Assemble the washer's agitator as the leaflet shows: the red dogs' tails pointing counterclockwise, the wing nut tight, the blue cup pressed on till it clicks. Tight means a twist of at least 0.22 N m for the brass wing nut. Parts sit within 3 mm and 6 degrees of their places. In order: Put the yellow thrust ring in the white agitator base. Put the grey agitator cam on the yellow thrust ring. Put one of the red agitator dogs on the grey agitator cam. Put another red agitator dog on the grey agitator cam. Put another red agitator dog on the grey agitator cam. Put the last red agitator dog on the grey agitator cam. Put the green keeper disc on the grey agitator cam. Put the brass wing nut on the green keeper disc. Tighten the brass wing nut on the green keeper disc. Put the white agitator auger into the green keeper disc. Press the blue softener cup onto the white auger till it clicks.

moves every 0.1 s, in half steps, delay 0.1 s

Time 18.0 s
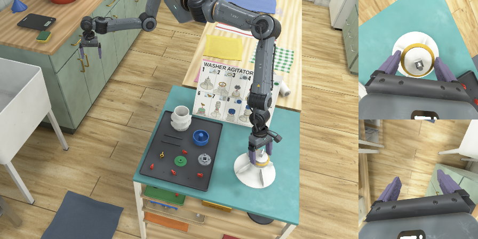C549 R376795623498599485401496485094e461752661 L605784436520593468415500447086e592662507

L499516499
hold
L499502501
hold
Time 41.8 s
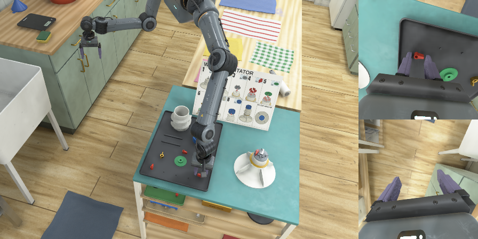C549 R376795623498599485401496485094e461752661 L538807427500600501403500524034e551687484

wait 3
L500500500500500500492
hold
hold
L500480500
L504460502
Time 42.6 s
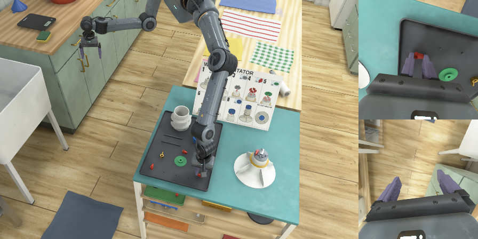C549 R376795623498599485401496485094e461752661 L538807428500600501403500524023e551687484

L524438505500502500500
L546426512500506500500
L572424516500508500500
L587430520500508500500
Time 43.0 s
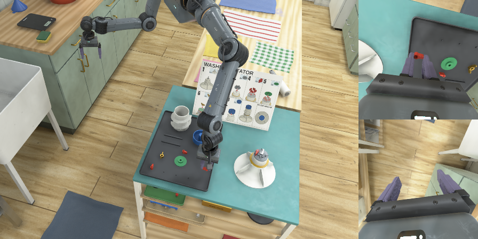C549 R376795623498599485401496485094e461752661 L547790430500600500404500528023e563673486

L595434524501510501500e564434534
L598438524501510501500e558444536
L598442524501510499500
L601442524501512499500
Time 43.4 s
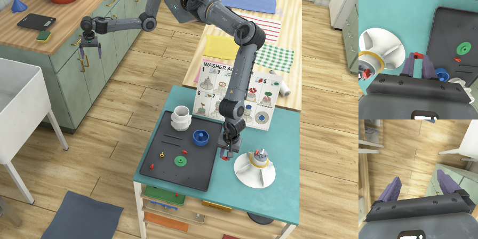C549 R376796623498599485401496485094e461752661 L566778434500600500406500534023e574662492

L601442524500512500500
L602444522500510500500
L604448524501510501500
L601456524501510501500
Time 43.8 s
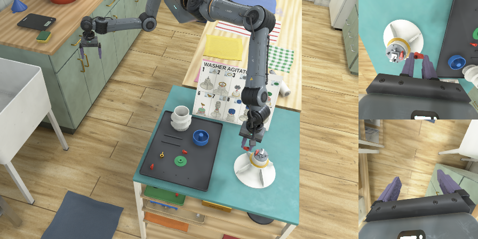C549 R376795623498599485401496485094e461752661 L588765439500600500409500542023e581650500

L587490520500508500500e519496518
L566524515e515520505
L535540508500502500500e506528495
L511538503e499524490
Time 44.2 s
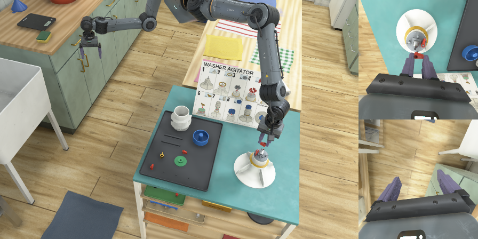C549 R376795623498599485401496485094e461752661 L606765444499600501411499546023e585649504

L500524500e500518494
L499510499
hold
hold
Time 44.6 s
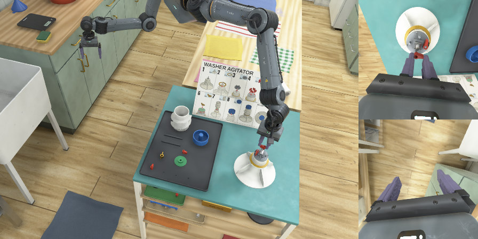C549 R376795623498599485401496485094e461752661 L606770444500600500411499546023e586653503

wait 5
L500504500
L500508500501502499500
L500510500
L500510500
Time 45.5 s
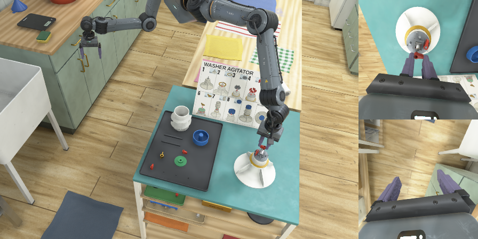C549 R376795623498599485401496485094e461752661 L606771444500600501412500547023e585653502

L500510500
L500510500
L500510500
L500510500
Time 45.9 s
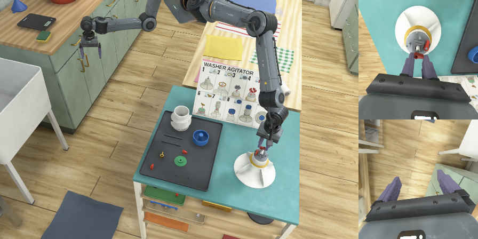C549 R376795623498599485401496485094e461752661 L606773444500600501412500547023e585655502

L500510500
L500510500
L500508500
L500504500
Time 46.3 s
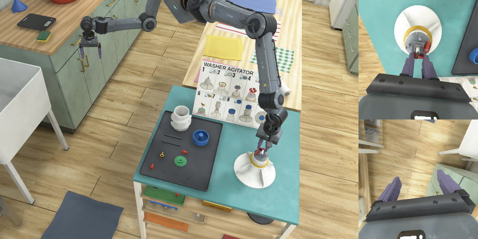C549 R376795623498599485401496485094e461752661 L606775444500600501412500547023e585656501

hold
hold
L500502500500500500510
L500502500500500500505
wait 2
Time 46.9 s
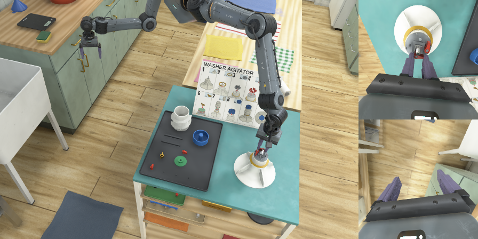C549 R376795623498599485401496485094e461752661 L606775444500600501412500547033e585657501

hold
hold
hold
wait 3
L500476500
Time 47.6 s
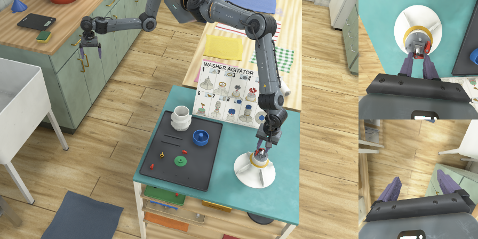C549 R376795623498599485401496485094e461752661 L606776443500600501412500547028e585657501

L494452500
L476440498500506500500
L448442497500516500506
L414472495500524500500e489468502
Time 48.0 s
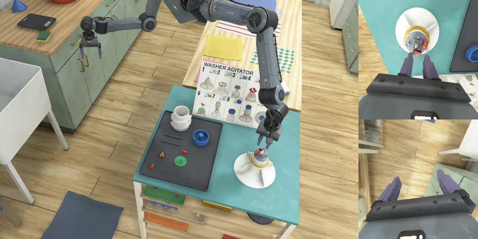C549 R376796623498599485401496485094e461752661 L602765443500600501413500550028e584647504

L391508494500528500500
L380530494500532500500
L381536493500536500500
L384536493500538500500
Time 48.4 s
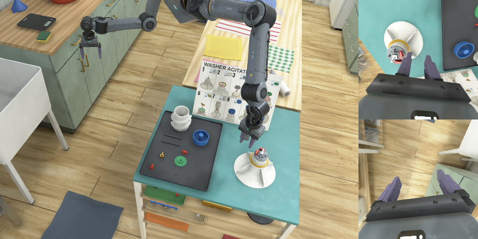C549 R375795623498599486401496485094e461752661 L579767442501600500427501568034e579647499

L387538493500538500500
L386538491500540500500e467540468
L384538493501540501500e469548469
L384536493500540503500e462554467
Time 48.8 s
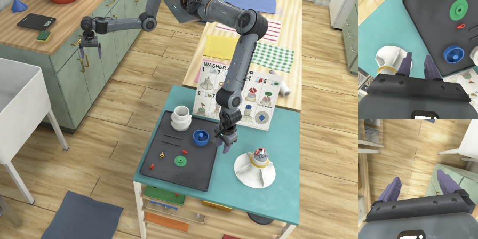C549 R376795623498599486401496485094e461752661 L556774440501600500448500585034e573653494

L384538493499540501500e457560469
L384538493500540500500e457568471
L386538491500540500500
L386538491500540500500
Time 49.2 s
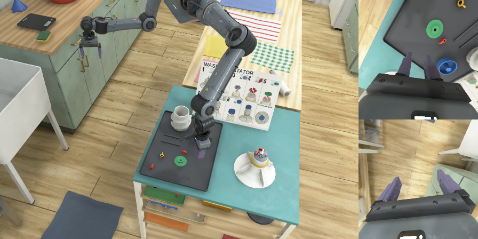C549 R376795623498599486401496485094e461752661 L531783439500600500476500597034e564666487

L386538494500538500500
L386538494499536501500
L384536493499534501500
L391534492499530499500
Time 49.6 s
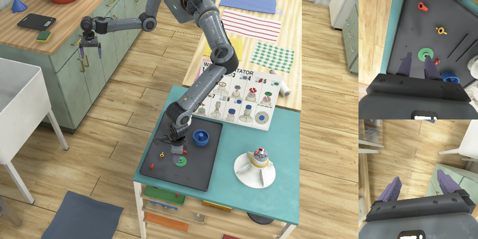C549 R376795623498599486401495485094e461752661 L505791437500600500505500600034e550685483

L403530495499526499500
L431522496500518500500
L461514496500510500500
L483506497
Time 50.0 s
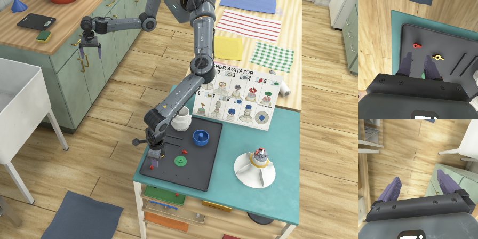C549 R375795623498599486401495485094e461752661 L484798436500600501525499597034e528698484

L493502498
hold
hold
hold
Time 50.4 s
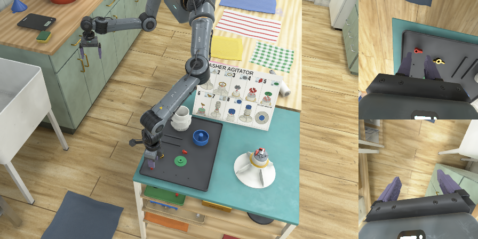C549 R376795623498599485401496485094e461752661 L482798435500600500526500597034e527699484

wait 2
L500516500
L501532499499500501500
L501534501
L503526500
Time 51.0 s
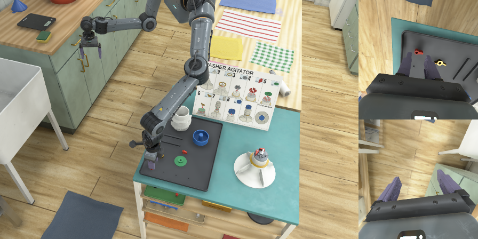C549 R375795623498599485401496485094e461752661 L482802435500600500526500597034e526700485

L500520500
L499516499
L500510500
L500504500
